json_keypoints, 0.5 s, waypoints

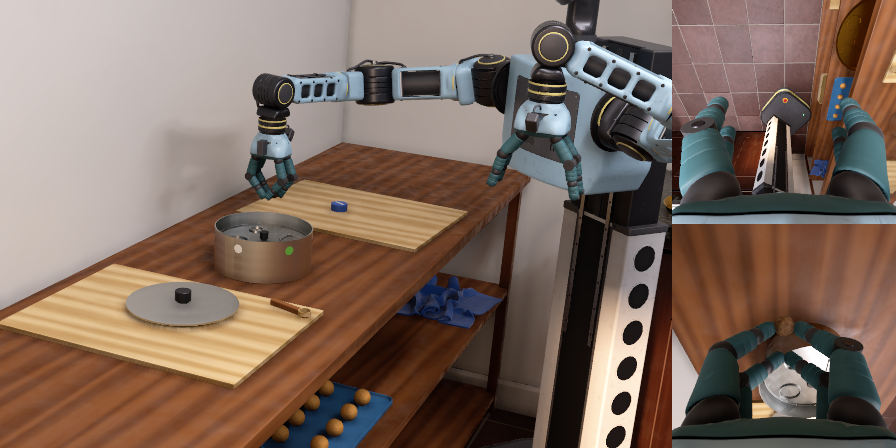R 547 -349 902, -1 0 -100, -62 78 0, 16, tips 19 -16 130, 19 17 131, -19 7 128, -19 -7 128. L 402 348 1107, -1 0 -100, 63 -78 0, 112, tips 19 66 131, 19 -66 131, -19 -66 131, -19 66 131. Base. Camera 1453 1629 1536, -45 -84 -30, -89 46 6
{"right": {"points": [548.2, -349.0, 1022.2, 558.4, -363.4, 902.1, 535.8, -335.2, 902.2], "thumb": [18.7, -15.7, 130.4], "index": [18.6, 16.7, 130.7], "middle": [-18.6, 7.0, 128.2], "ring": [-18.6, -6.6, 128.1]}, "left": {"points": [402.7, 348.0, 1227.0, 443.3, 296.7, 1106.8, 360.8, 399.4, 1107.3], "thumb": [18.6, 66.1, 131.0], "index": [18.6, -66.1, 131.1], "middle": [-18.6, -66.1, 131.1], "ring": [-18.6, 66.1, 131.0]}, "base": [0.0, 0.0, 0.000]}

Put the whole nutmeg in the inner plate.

{"right": {"points": [605.9, -271.6, 1015.9, 615.6, -275.7, 895.9, 595.5, -269.3, 895.9], "thumb": [18.7, -10.1, 128.7], "index": [20.6, 7.8, 127.8], "middle": [-18.6, 6.0, 128.2], "ring": [-18.6, -5.7, 128.1]}, "left": {"points": [402.7, 348.8, 1226.8, 443.3, 297.4, 1106.6, 360.8, 400.1, 1107.0]}}
